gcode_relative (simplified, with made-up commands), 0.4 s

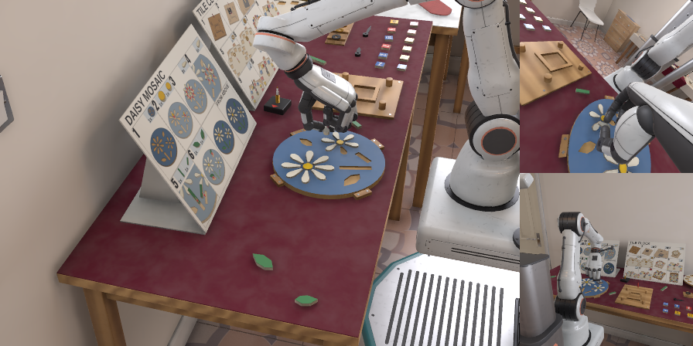R 430 35 46, 6 1 -100, -95 -30 -6, 0, tips 24 49 155, 26 79 158, 9 62 97, -14 58 87, -31 57 79. Base. Camera 140 1365 969, 26 -75 -61, -95 -31 -3

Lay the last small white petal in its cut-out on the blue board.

G91 G1 X-40.1 Y17.1 Z-17.5 A-0.2 B1.5 C4.3 S0.4
